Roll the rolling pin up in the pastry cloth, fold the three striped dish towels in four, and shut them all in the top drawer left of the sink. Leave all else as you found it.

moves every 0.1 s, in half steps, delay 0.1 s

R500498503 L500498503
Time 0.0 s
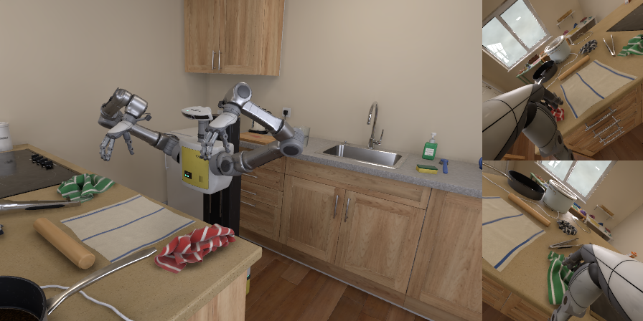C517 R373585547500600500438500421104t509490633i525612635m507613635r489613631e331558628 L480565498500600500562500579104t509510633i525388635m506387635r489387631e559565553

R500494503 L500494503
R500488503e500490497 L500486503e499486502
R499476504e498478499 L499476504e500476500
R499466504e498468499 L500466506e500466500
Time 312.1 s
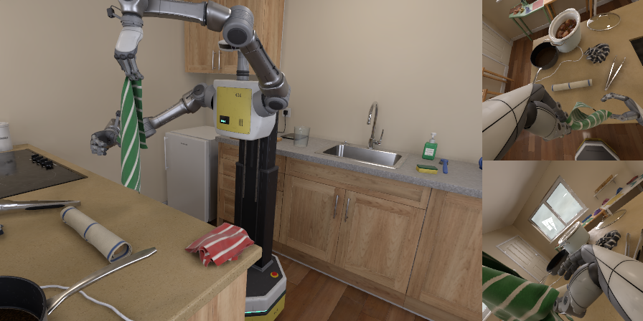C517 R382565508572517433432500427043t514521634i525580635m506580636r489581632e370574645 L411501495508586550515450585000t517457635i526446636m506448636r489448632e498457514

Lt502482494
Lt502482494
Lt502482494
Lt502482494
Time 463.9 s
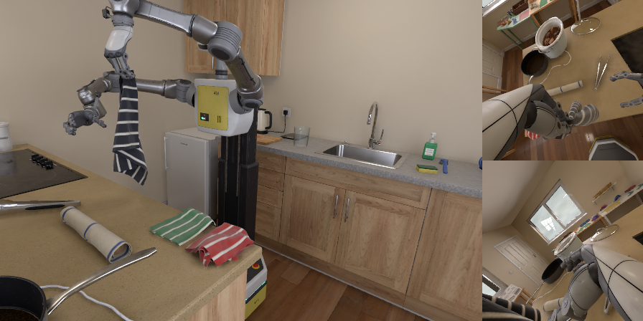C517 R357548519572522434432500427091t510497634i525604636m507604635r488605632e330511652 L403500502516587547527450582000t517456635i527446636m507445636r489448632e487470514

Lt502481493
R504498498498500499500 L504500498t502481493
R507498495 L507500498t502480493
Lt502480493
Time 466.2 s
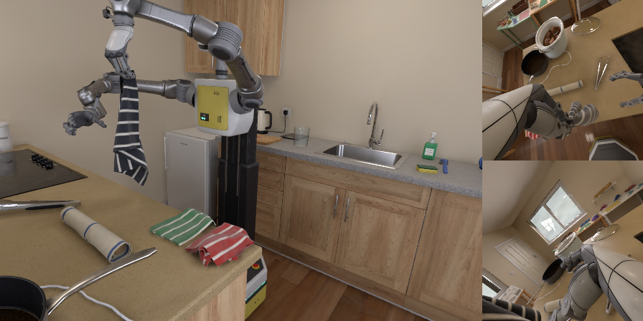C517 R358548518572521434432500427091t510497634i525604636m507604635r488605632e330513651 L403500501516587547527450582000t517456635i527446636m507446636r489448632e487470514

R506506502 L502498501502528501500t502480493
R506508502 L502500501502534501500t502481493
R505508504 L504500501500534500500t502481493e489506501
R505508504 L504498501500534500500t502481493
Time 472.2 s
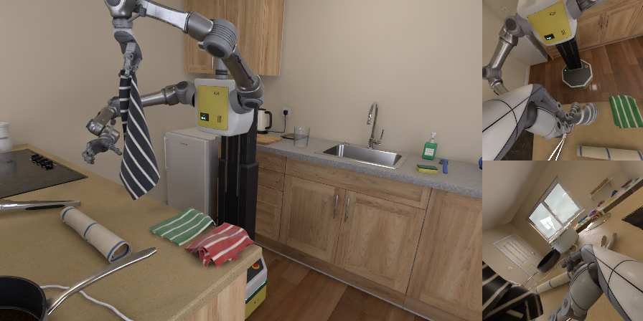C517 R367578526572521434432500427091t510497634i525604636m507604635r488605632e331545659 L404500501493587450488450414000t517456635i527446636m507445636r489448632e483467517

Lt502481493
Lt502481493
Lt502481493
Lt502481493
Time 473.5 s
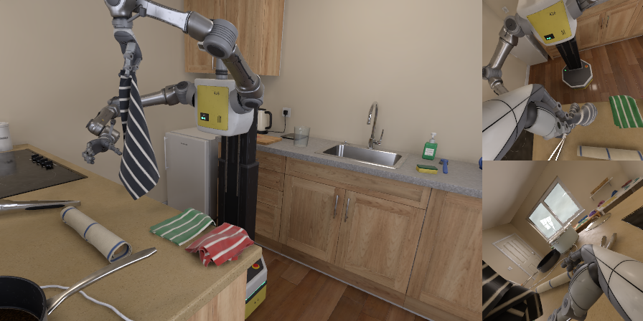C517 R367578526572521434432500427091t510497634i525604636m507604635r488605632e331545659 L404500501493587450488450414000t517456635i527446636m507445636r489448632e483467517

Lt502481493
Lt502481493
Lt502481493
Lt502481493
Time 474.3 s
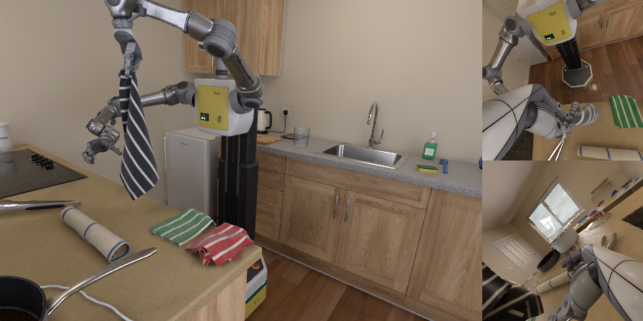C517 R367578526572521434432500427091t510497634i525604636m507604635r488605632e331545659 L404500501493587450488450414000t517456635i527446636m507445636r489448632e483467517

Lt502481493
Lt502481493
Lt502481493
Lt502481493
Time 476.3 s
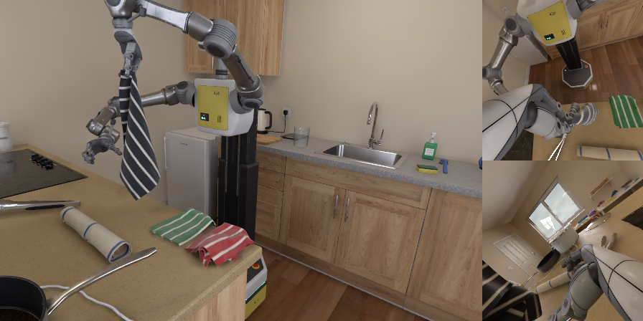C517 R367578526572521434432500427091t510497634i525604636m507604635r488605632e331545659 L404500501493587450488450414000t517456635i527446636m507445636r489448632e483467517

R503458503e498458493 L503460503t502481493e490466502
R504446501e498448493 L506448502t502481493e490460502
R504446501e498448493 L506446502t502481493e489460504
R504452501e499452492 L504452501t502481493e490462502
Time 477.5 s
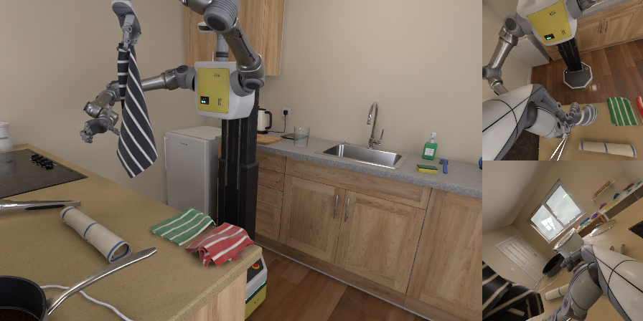C517 R367557526572521434432500427091t510497634i525604636m507604635r488605632e332524659 L404479502494586450488450414000t517456635i527446636m507445636r489448632e483446517

L504496501t502481493
Lt502481493
Lt502481493
Lt502481493
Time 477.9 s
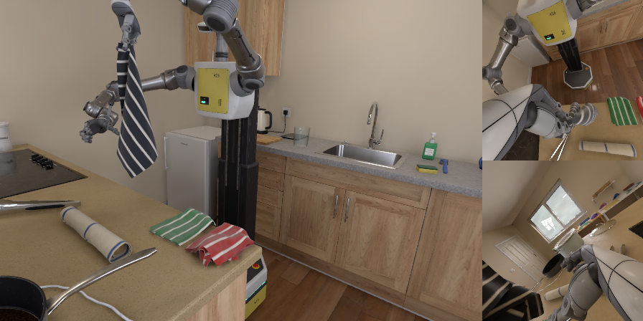C517 R367557526572521434432500427091t510497634i525604636m507604635r488605632e331524659 L404479501493587450488450414000t517456635i527446636m507445636r489448632e483446517

Lt502481493
R505502497498500496500t500502500i500498500m500497500r500498500 L504498501500506500500t502481493
R511512494492496491500t501505500i500495500m500493500r500494500 L506498500500520500500t502481493e494502500
R516518490489494485500t501508500i500492500m500490500r500491500 L507498501500528500500t502481493e498494506
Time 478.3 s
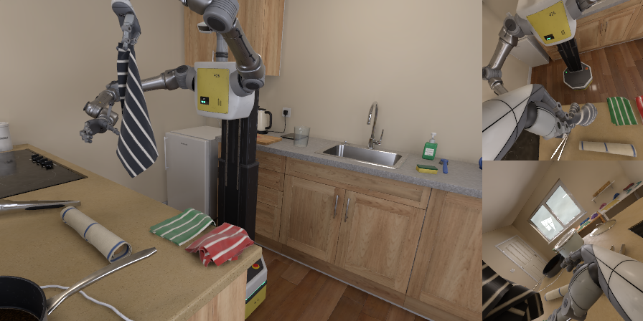C517 R368557526572519433432500427090t510498634i525604636m507604635r488605632e332525659 L404479501493587450487450415000t517456635i527446636m507445636r489448632e483446517

R518522489489494482500t502510500i500490500m500489500r500490500 L507496501500532500500t502481493e499492507
R516522487489492482500t502510500i500490500m500495500r500490500 L508496499500532500500t502481493
R517520486487492484500t501503500i500497500m500495500r500495500 L508496499500532500500t502481493e497502500
R517520486486494483500t500503500i500497500r500496500 L507498498500532500500t502481493e498494506
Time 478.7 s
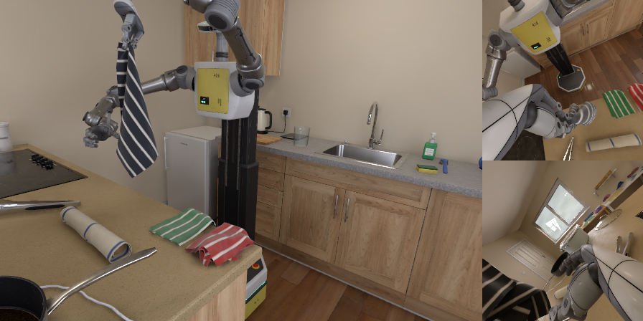C517 R370561524577505437436502423067t512509634i525592636m506592635r488593632e334531654 L404478501482587453468450420000t517456635i527446636m507445636r489448632e484445518

R519522487486494483500t499500500i500500499m500499500 L506496500500532500500t502481493
R518520489489494482500t500505500i500496500m500499500 L507496501500532500500t502481493e499500502
R518520489489494482500t500501500i500499500m500499500 L507498501500532500500t502481493
R517520486486494483500t500502500i500498500 L506496500500532500500t502481493e498494506
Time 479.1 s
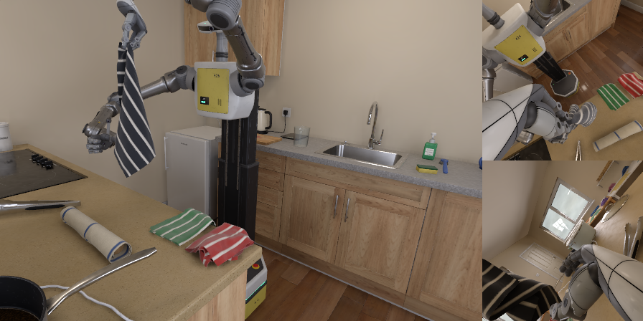C517 R374565521580489441441502419062t512512634i525589635m506590635r489589632e338539648 L405478501471587459449450430000t517456635i527446636m507445636r489448632e485443518

R517522486486494483500i500501500 L507496498500530500500t502481493e499490507
R519520487489494482500i500501500e533544465 L507496498500530500500t502481493
R519520487489492482500 L506496500500532500500t502481493
R517520486489492482500 L506496500500532500500t502481493
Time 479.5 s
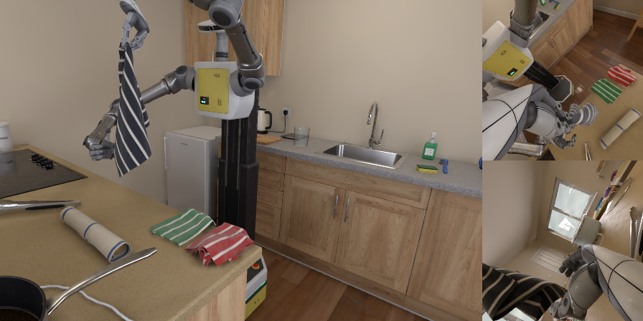C517 R377569518580473447445501416059t512513634i525589636m506589635r489589632e343548642 L405478501462587467434450443000t517456635i527446636m507445636r489448632e487442519

R517522486489494482500e536528449 L506498500500532500500t502481493
R515516489489496485500i500499500e531520455 L506498500500526500500t502481494
R510506495 Lt502481494
Lt502482493
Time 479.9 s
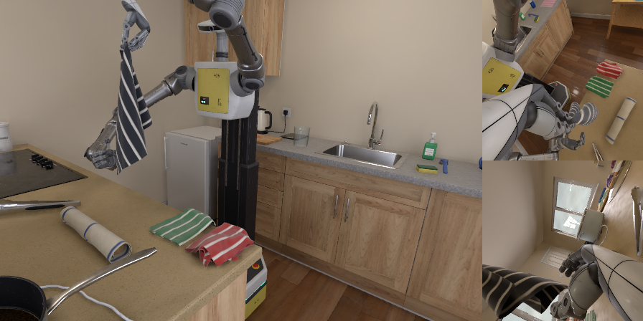C517 R380573515579459454450500414059t512513634i525589635m506589635r488589632e350553633 L405478501456587477423450459000t517455635i527446636m507445636r489448632e488443517

Lt502482493
Lt502482494m499507497
Lt502482494
Lt502482494
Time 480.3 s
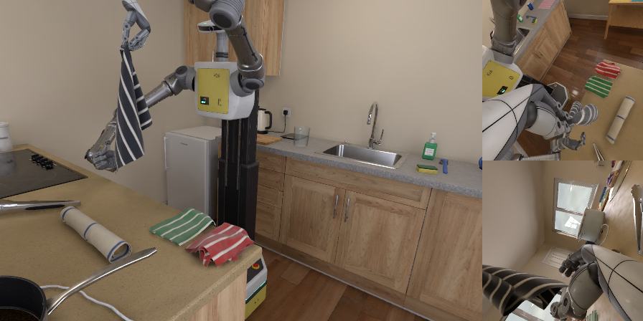C517 R380574515578458454450500414059t512513634i525588635m506589635r488589632e350554633 L405477501456587477423450460000t517455635i527445636m507445636r489448632e488443517

L500500500t502482493
L502500501502502501500t502482493
L503498503t502482493
Lt502482494
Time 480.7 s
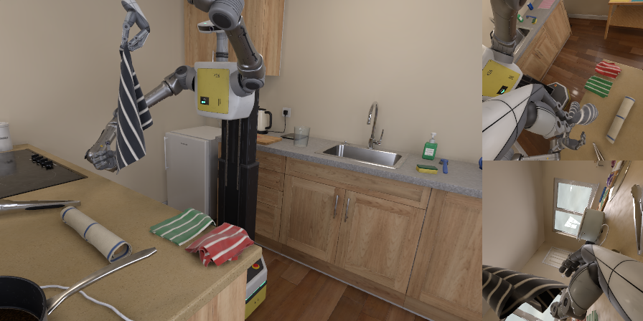C517 R380574515578458454450500414059t512513634i525588635m506589635r488589632e350554633 L405478501456587478423450460000t518455635i527445636m507445636r489448632e487444517

Lt502482494
Lt502482494
Lt502482493
Lt502482493
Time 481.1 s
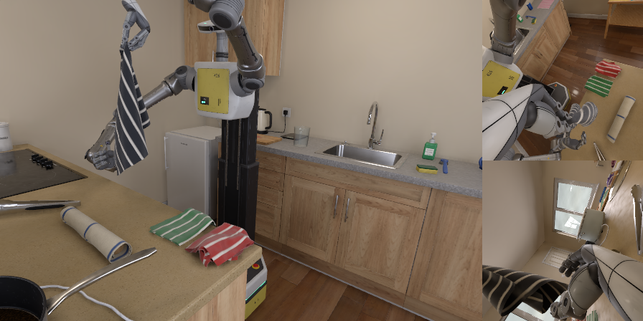C517 R380574515578458454450500414059t512513634i525588635m506589635r488589632e350554633 L405477501455587478423450461000t518455635i527445636m507445636r489448632e488444517

Lt502482493
Lt502482494
Lt502482494
Lt502482494
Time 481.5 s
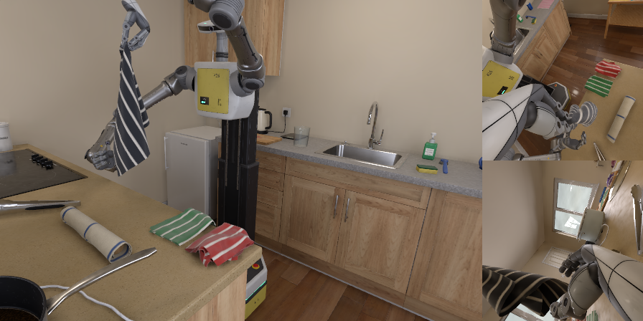C517 R380574515578458454450500414059t512513634i525588635m506589635r488589632e350554633 L405478501455587478423450461000t518455635i527445636m507445636r489448632e487444517

Lt502482493
Lt502482493
Lt502482493
Lt502482494
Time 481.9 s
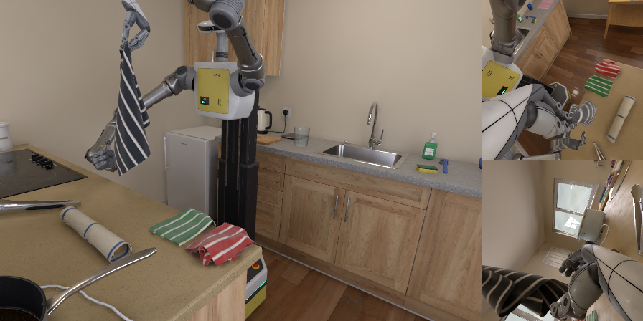C517 R380574515578458454450500414059t512513634i525588635m506589635r488589632e350554633 L405477501455587478423450461000t518455635i527445636m507445636r489448632e487444517

Lt502482494
Lt502482494
Lt502482493
Lt502482493
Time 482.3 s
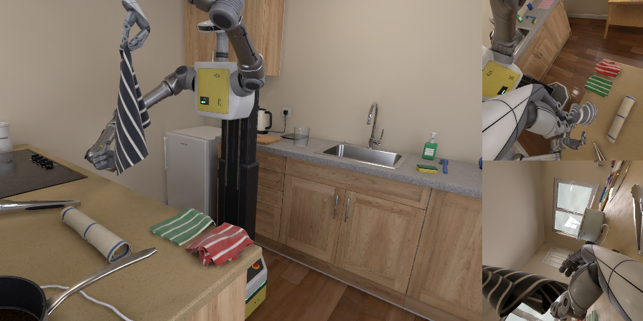C517 R380574515578458454450500414059t512513634i525588635m506589635r488589632e350554633 L405477501455587478423450461000t518455635i527445636m507445636r489448632e487444517

Lt502482493
Lt502482494
Lt502482494
Lt502482494
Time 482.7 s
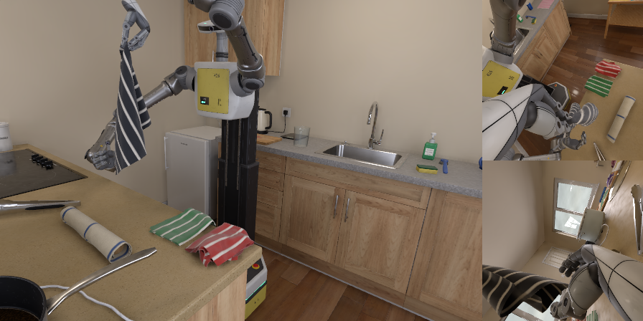C517 R380574515578458454450500414059t512513634i525588635m506589635r488589632e350554633 L405477501455587478423450461000t518455635i527445636m507445636r489448632e487444517

Lt502482494
Lt502482493
Lt502482493
R511498496t500503500i500497500m500497500r500496500 Lt502482493
R526502491t501506500i500493500m500493500r500493500 Lt502482494
R537504485t501509500i500490500m500490500r500490500 Lt502482494
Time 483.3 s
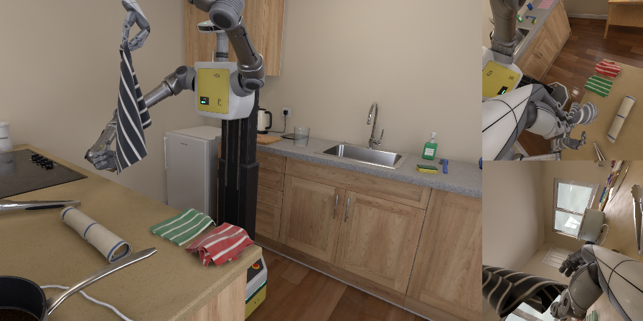C517 R380574515578458454450500414058t513514634i525587636m506588635r489588632e351554632 L405477501455587478423450461000t518455635i527445636m507445636r489448632e487444517

R541504483t501504500i500495500m500495500r500495500 Lt502482494
R540500484t501504500i500495500m500495500r500495500 Lt502482493
R540500484t501504500 Lt502482493
R538498483t500500499i500499500m500499500 Lt502482493
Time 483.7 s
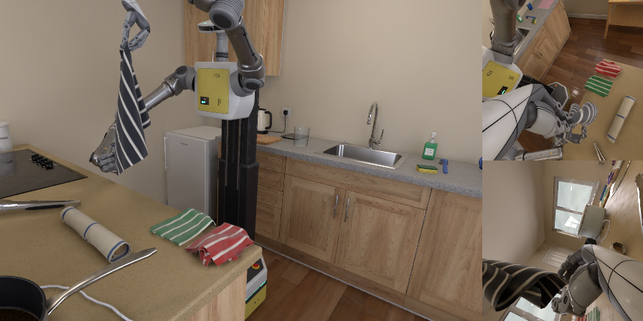C517 R388575511579458454450500414042t514521634i525579636m506579635r489579632e354557629 L405478501455587478423450461000t518455635i527445636m507445636r489448632e487444517

R538496483t500505499i500497499m500498499 Lt502482494
R538492483t500501500i500499500m500499500 Lt502482494
R540490484t500502500i500498500 Lt502482494
R538488483t500507499i500496499m500498500 Lt502482493
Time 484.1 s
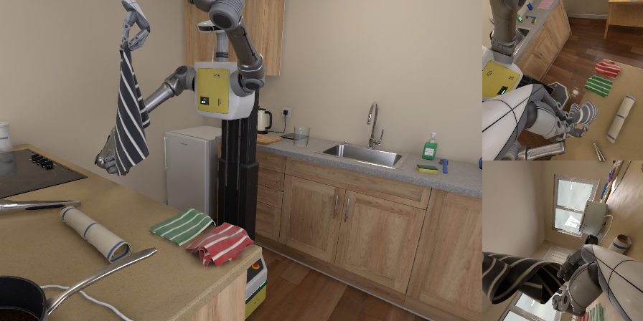C517 R396574507579458454450500414035t514525634i525575635m506576635r489577632e358559625 L405477501455587478423450461000t518455635i527445636m507445636r489448632e487444517

R534486485t500500501i500501500m500500501 Lt502482493
R530478486m500501500 Lt502482493
R525470487t499497501m500501500 Lt502482494
R518472492t500499500 Lt502482494
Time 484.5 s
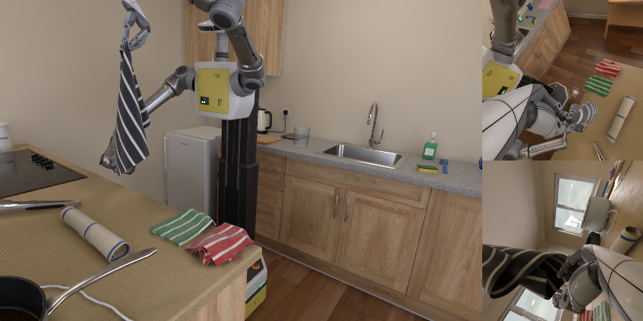C517 R403571503578458454450500414034t514526634i525575635m506576636r489577632e360560622 L405478501455587478423450461000t518455635i527445636m507445636r489448632e487444517

R510484498 Lt502482494
Lt502482493
Lt502482493
R500498503 Lt502482493
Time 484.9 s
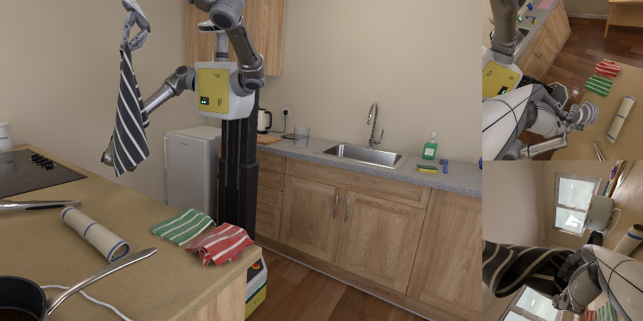C517 R406568501579458454450500414035t514525634i525576635m506577635r489577632e360559622 L405478501455587478423450461000t518455635i527445636m507445636r489448632e487444517

Lt502482494
Lt502482494
R500498503 Lt502482494
Lt502482493
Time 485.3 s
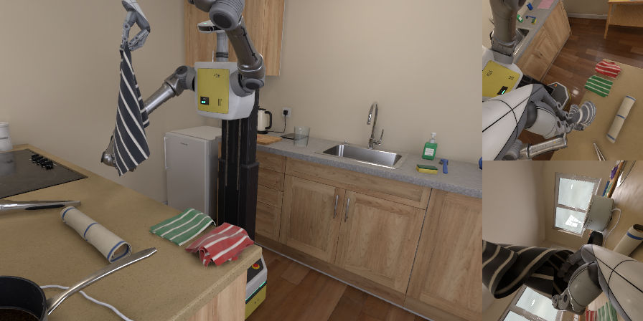C517 R405568501579458454450500414035t514525634i525576635m506577635r489577632e360559622 L405478501455587478423450461000t518455635i527445636m507445636r489448632e487444517

R500498503 Lt502482493
Lt502482493
Lt502482494
Lt502482494
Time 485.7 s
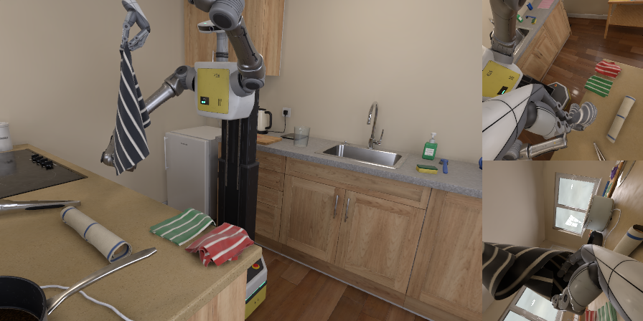C517 R405568502579458454450500414035t514525634i525576635m506577635r489577632e360559622 L405478501455587478423450461000t518455635i527445636m507445636r489448632e488444517

Lt502482494
Lt502482493
Lt502482493
Lt502482493
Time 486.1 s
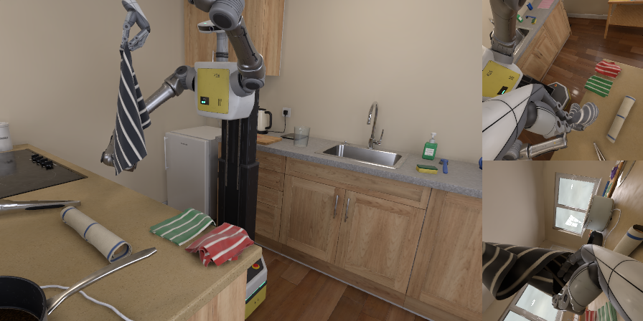C517 R405568502579458454450500414035t514525634i525576635m506577635r489577632e360559622 L405478501455587478423450461000t518455635i527445636m507445636r489448632e487444517

Lt502482494
Lt502482494
Lt502482494
Lt502482493
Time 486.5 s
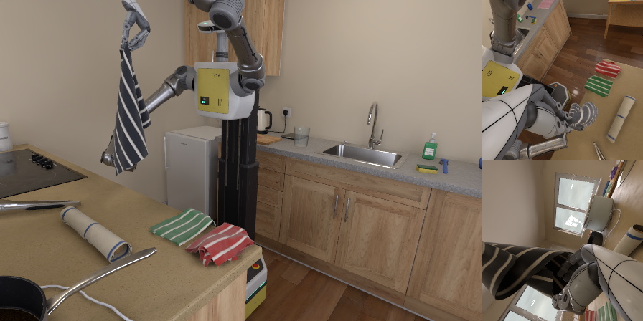C517 R405568502578458454450500414035t514525634i525576635m506577635r489577632e360559622 L405478501455587478423450461000t518455635i527445636m507445636r489448632e487444517

Lt502482493
Lt502482493
Lt502482494
Lt502482494
R502492501500502500500 Lt502482494
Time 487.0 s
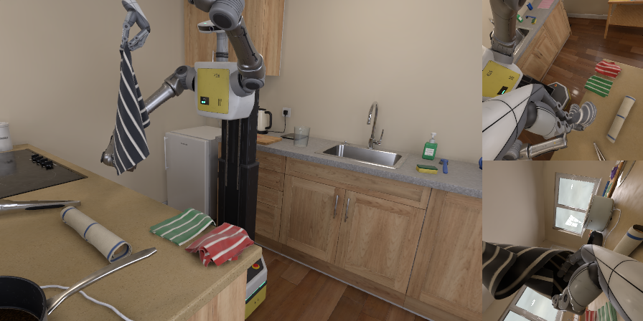C517 R405568502578458454450500414035t514525634i525576635m506577635r489577632e360559622 L405478501455587478423450461000t518455635i527445636m507445636r489448632e487444517

R503480500500506500500 Lt502482493
R504470498500512500500 Lt502482493
R504466498500514500500 Lt502482493
R504466498500512500500 Lt502482494
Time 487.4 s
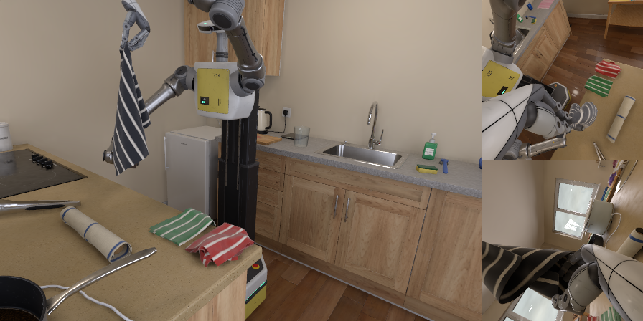C517 R405564501576458450445500417035t514525634i525576635m506577635r489577632e360560624 L405478501455587478423450461000t518455635i527445636m507445636r489448632e488444517

R504464498498512499500 Lt502482494
R504470498498510499500 Lt502482494
R503482500 Lt502482493
Lt502482493
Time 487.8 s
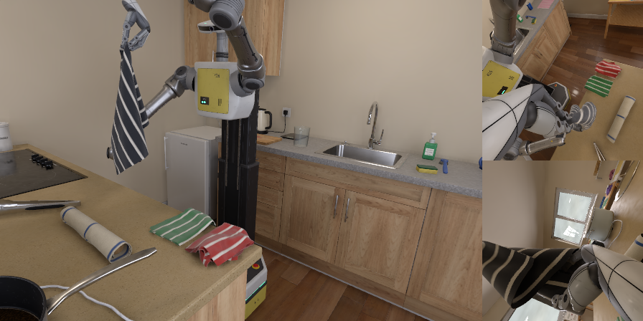C517 R406558500572458444439500421035t514525634i525576635m506577635r489577632e362564626 L405477501455587478423450461000t518455635i527445636m507445636r489448632e487444517

R503496503500500500500 Lt502482493
Lt502482494
Lt502482494
Lt502482494
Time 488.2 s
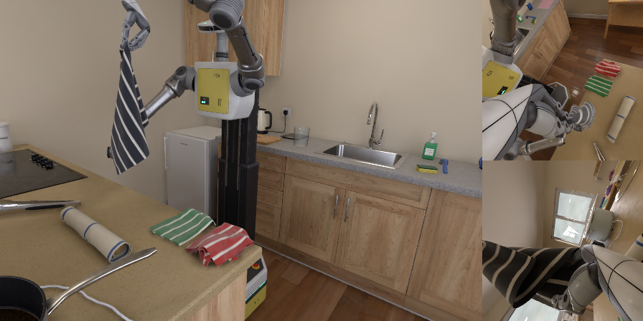C517 R406557500572458444438500421035t514525634i525576635m506577635r489577632e362564627 L405478501455587478423450461000t518455635i527445636m507445636r489448632e487444517

Lt502482493
Lt502482493
Lt502482493
Lt502482494
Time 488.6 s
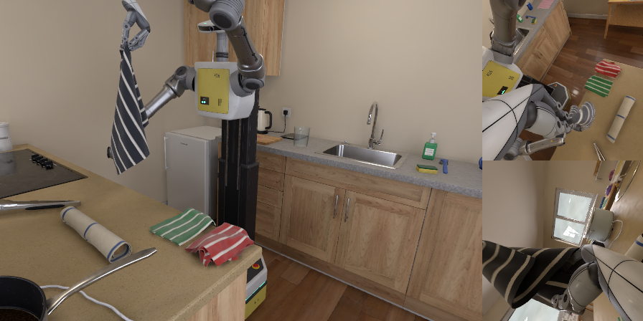C517 R406557500572458444438500421035t514525634i525576635m506577635r489577632e362564627 L405478501455587478423450461000t518455635i527445636m507445636r489448632e487444517

Lt502482494
Lt502482494
Lt502482493
Lt502482493
Rt501503500i500498500m500498500r500497500 Lt502482493
Rt501507500i500494500m500494500r500493500 Lt502482494
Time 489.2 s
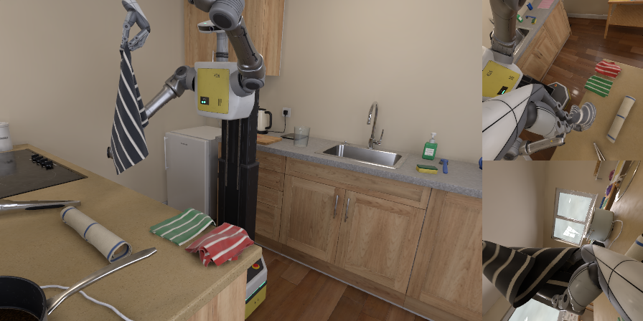C517 R406557500572458444438500421035t514525634i525576635m506577635r489577632e362564627 L405478501455587478423450461000t518455635i527445636m507445636r489448632e487444517

Rt501506500i500491500m500491500r500494500 Lt502482494
Rt501505500i500495500m500495500r500494500 Lt502482494
Rt501504500i500495500m500495500r500495500 Lt502482493
Rt500502500i500499500m500499500r500496500 Lt502482493
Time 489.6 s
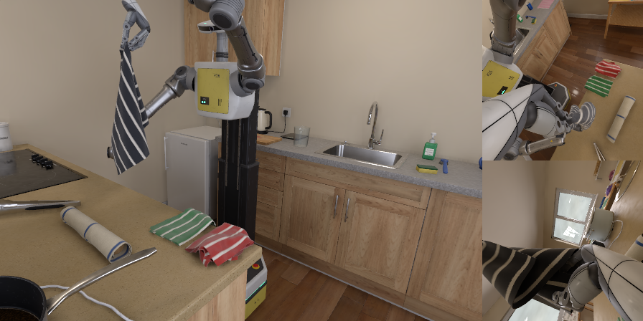C517 R406557500572458444438500421021t515532634i525568635m506569635r489570632e362564627 L405478501455587478423450461000t518455635i527445636m507445636r489448632e487444517

Rt500504498i500497499m500498499r500494500 Lt502482493
Rt500502500i500498500m500498500r500499500 Lt502482494
Rt500503500m500499500r500498500 Lt502482494
Rt500507498i499496499m500498499r500498500 Lt502482494
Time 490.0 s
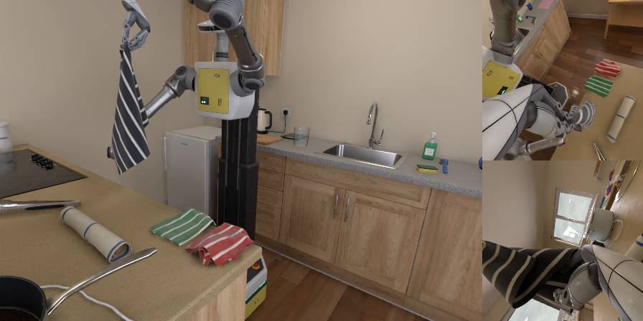C517 R406557500572458444438500421014t516536634i525565635m506566635r489564632e362564627 L405478501455587478423450461000t518455635i527445636m507445636r489448632e487444517

Rt500500501i499500500m500499500r500502500 Lt502482493
Rt500498501i500501501 Lt502482493
Rt499496501i501502501m500501501 Lt502482493
Rt500499500 Lt502482494
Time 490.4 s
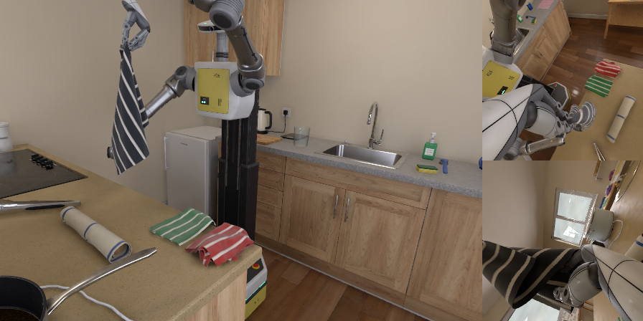C517 R406557500572458444438500421012t516537634i524565635m506565635r489565632e362564627 L405478501455587478423450461000t518455635i527445636m507445636r489448632e487444517

Lt502482494
Lt502482494
Lt502482493
Rt500503500i500497500m500497500r500497500 Lt502482493
Rt501505500i500494500m500495500r500494500 Lt502482493
Rt501505500i500494500m500495500r500494500 Lt502482494
Rt501505500i500494500m500495500r500494499 Lt502482494
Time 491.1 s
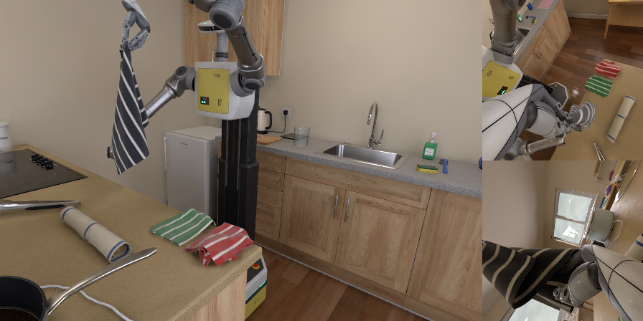C517 R406557500572458444438500421008t517538634i525562636m506563636r489563632e362564627 L405478501455587478423450461000t518455635i527445636m507445636r489448632e487444517

Rt501504500i500494500m500495500r500494499 Lt502482494
Rt501504500i500493499m500495500r500494500 Lt502482493
Rt501505500i499494498m500494500 Lt502482493
Rt501506500m500494500r500496500 Lt502482493
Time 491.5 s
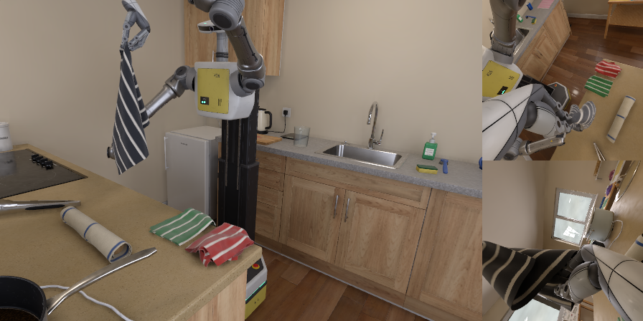C517 R406557500572458444438500421000t517542635i526556636m506557636r489555631e362564627 L405478501455587478423450461000t518455635i527445636m507445636r489448632e487444517

Rt501505499i499497499m500499499 Lt502482494
Rt501511497i498493498m500497498 Lt502482494
Rt502516494i497490496m500495497 Lt502482494
Rt502519493i497488495m500494497 Lt502482493
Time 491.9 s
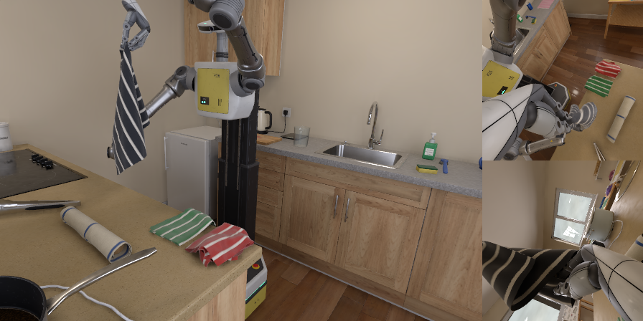C517 R406557500572458444438500421000t517543636i526555636m507554636r489552631e362564627 L405478501455587478423450461000t518455635i527445636m507445636r489448632e487444517

Rt502519493 Lt502482493
Rt502519493 Lt502482493
Rt502519493 Lt502482494
Rt502519493 Lt502482494
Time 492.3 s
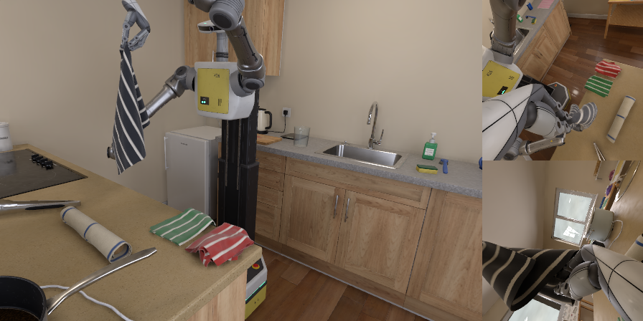C517 R406557500572458444438500421000t517543635i526554636m507554636r489551631e362564627 L405478501455587478423450461000t518455635i527445636m507445636r489448632e487444517

Rt502518493 Lt502482494
Rt502518493 Lt502482493
Rt502519493 Lt502482493
Rt502519493 L502498504497492500500t502482493
Rt502519493 L502498504498480499500t502482494e491490511
R500496503502500501500t502519493 L502498504500470500500t502482494e489478519
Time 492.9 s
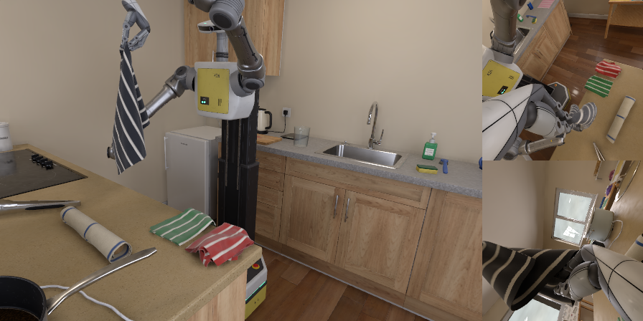C517 R406557500572458444438500421000t517543635i526554635m507554636r489551631e362564627 L405478501456587477424450459000t518455635i527445636m507445636r489448632e487444517

Rt502519493 L499496504502464501500t502481494
R500496503500500503500t502519493 L500496503500464500500t502482493e487490515
Rt502519493 L502498501500464500500t502482493
R500498503502500501500t502519493 L502498501500464500500t502482493
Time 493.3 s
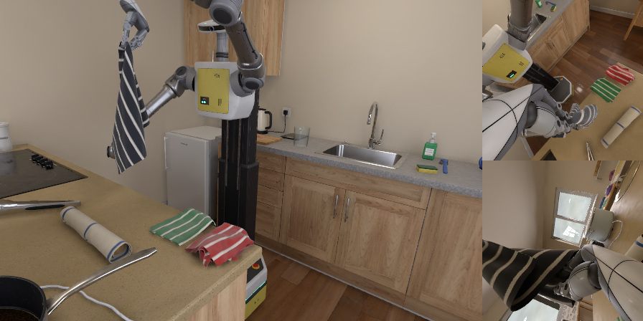C517 R406557500572459444439500421000t517543635i526554635m507554636r489551631e361564627 L405477500463587467436450442000t518455636i527445636m507445637r489448632e486439521

R500496503t502519493 L503498500500464500500t502481494
R500496503502500501500t502519493 L502498501500466500500t502481494
R499496504t502519493 L502498501500466500500t502481493e488496508
R499496504500500503500t502519493 L502498501499466502500t502482493
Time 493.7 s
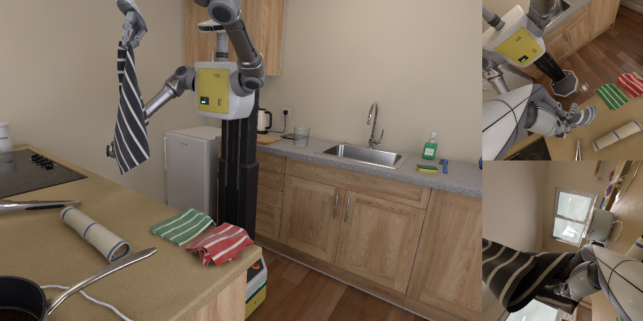C517 R405557500572460443439500421000t517543635i526554635m507554636r489551631e361563627 L405477500473587458453450427000t518455636i527445636m507445637r489448632e485438522

R500494506t502519493 L502498501499464502500t502482493
R502494504502500501500t502519493 L503498500500464500500t502481493
R500496503503500503500t502519493 L501498498500466500500t502481493
R500496503t502519493 L501498498500466500500t502481493e487500509
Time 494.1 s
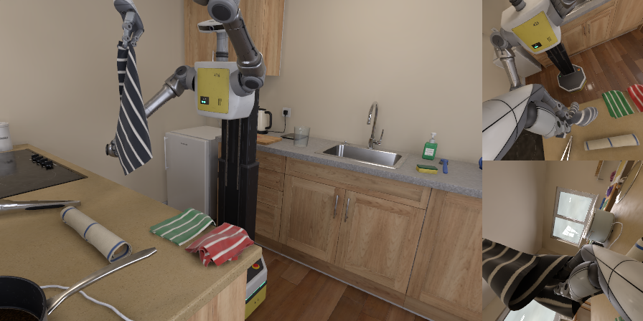C517 R405556500573462443439500421000t517543635i526554635m507554636r489551631e360563628 L405477499485587452474450417000t518455635i527445636m507445636r489448632e484437523

R500496503500500503500t502519493 L504498498500464500500t502481493
R499494504502500504500t502519493 L504498498500464500500t502481493
R499494504t502519493 L503498497499466502500t502481493
R499494504503500503500t502519493 L503500497499466502500t502481493
